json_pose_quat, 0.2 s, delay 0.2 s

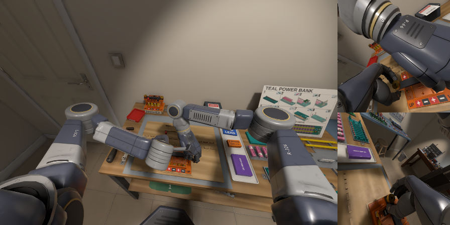R 377 -61 949, 0 0 -100, -79 -62 0, 30, tips 15 24 125, 24 69 125, 7 69 125, -10 40 66, -21 39 60. L 374 64 948, 0 0 -100, -98 -21 0, 28, tips 15 -25 124, 23 -69 125, 6 -68 125, -10 -40 66, -21 -39 60. Base. Camera 116 11 1462, 72 9 -69, 13 -99 0
{"right": {"position": [0.377, -0.061, 0.949], "rotation": [0.001, -0.899, 0.438, 0.000], "gripper": 0.030, "thumb": [0.015, 0.024, 0.125], "index": [0.024, 0.069, 0.125], "middle": [0.007, 0.069, 0.125], "ring": [-0.010, 0.040, 0.066], "little": [-0.021, 0.039, 0.060]}, "left": {"position": [0.374, 0.064, 0.948], "rotation": [0.000, -0.778, 0.628, 0.000], "gripper": 0.028, "thumb": [0.015, -0.025, 0.124], "index": [0.023, -0.069, 0.125], "middle": [0.006, -0.068, 0.125], "ring": [-0.010, -0.040, 0.066], "little": [-0.021, -0.039, 0.060]}, "base": [0.000, 0.000, 0.000]}

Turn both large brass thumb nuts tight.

{"right": {"position": [0.377, -0.063, 0.948], "rotation": [0.000, -0.897, 0.443, 0.000], "gripper": 0.012, "thumb": [0.016, 0.038, 0.122], "index": [0.023, 0.060, 0.123], "middle": [0.006, 0.061, 0.123], "ring": [-0.010, 0.040, 0.064], "little": [-0.021, 0.040, 0.058]}, "left": {"position": [0.376, 0.064, 0.948], "rotation": [0.000, -0.775, 0.631, 0.000], "gripper": 0.014, "thumb": [0.016, -0.037, 0.121], "index": [0.023, -0.062, 0.124], "middle": [0.006, -0.062, 0.123], "ring": [-0.010, -0.040, 0.064], "little": [-0.021, -0.040, 0.059]}}
